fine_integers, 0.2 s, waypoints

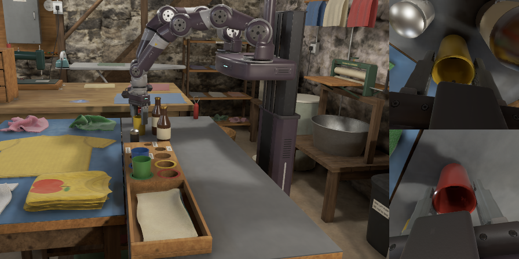R 511 -188 63, 0 0 -100, -71 -70 0, 58. L 514 -19 64, -1 0 -100, -56 83 1, 58. Base. Camera 622 1563 486, -21 -94 -28, -98 21 3
51088,-18840,6316,28981,-12063,-14,5756,51428,-1899,6400,9185,-29978,-73,5823,0,0,0

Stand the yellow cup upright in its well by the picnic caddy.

51084,-18900,8582,29057,-12023,68,5477,51440,-1969,8677,9319,-29953,-55,5521,-2,-92,0
